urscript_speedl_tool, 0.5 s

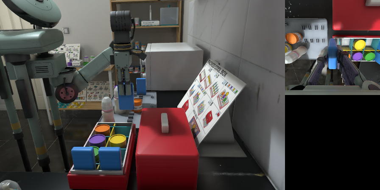R -73 247 727, 0 100 1, -6 1 -100, 20. Base. Camera 451, -1 35 94, 100 3 0

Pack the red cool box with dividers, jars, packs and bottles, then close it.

speedl(in_tool([-0.021, 0.046, 0.059, 0.00, 0.00, 0.00]), a=5)
rq_move(233)
set_base([0.000, 0.000, 0.000])
